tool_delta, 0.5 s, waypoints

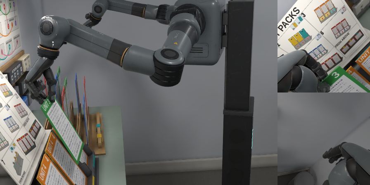R -295 332 2141, 0 100 0, -75 0 66, 96, tips 17 -13 122, 29 106 123, 6 107 125, -18 107 121. L -291 352 1164, 32 94 -8, 94 -33 -3, 0, tips 16 -41 123, 24 -54 124, 6 -54 124, -13 -42 57. Base. Camera 689, -1 28 96, 100 4 0

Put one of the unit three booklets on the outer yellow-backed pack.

R500500500 L349479568497500491501t506467482i499518491m500515492r500501500 B500500500
